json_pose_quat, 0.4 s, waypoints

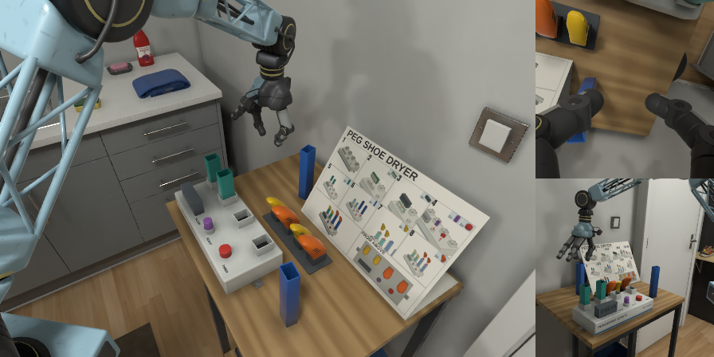R 756 -308 250, 4 6 -100, 61 79 7, 43, tips 0 -34 175, 30 124 157, 0 32 178, -30 125 157. Base. Camera -33 -448 753, 75 15 -64, 17 -99 -3
{"arm": {"position": [0.756, -0.308, 0.250], "rotation": [0.008, 0.323, 0.946, 0.032], "gripper": 0.043, "thumb": [0.000, -0.034, 0.175], "index": [0.030, 0.124, 0.157], "middle": [0.000, 0.032, 0.178], "ring": [-0.030, 0.125, 0.157]}, "base": [0.000, 0.000, 0.000]}

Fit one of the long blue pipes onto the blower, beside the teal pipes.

{"arm": {"position": [0.777, -0.423, 0.261], "rotation": [0.006, 0.266, 0.964, 0.026], "index": [0.030, 0.125, 0.158]}}
